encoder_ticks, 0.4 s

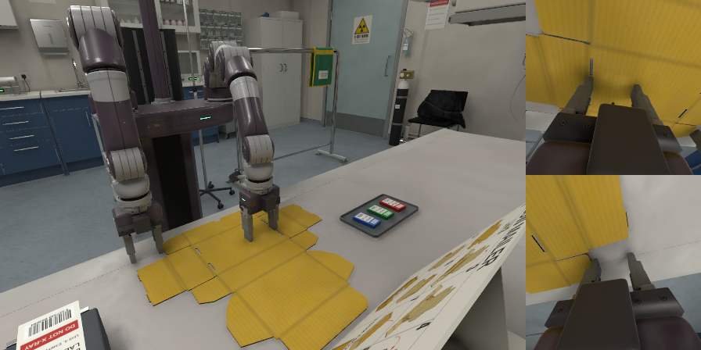R joints 9 50 30 86 -5 15 -1, 442 -254 16, 0 -2 -100, -6 -100 2, 50. L joints -20 72 13 54 0 40 20, 544 13 15, 0 0 -100, 0 -100 0, 70. Torso joints 706. Base. Camera 1037 -339 428, -74 55 -39, 60 80 -3
2151,2613,2385,3024,1996,2216,2032,50,1821,2867,2198,2666,2046,2508,2277,70,706,0,0,2048

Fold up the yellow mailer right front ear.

2139,2614,2385,3023,1996,2217,2043,50,1822,2887,2198,2656,2055,2504,2269,70,705,0,0,2048
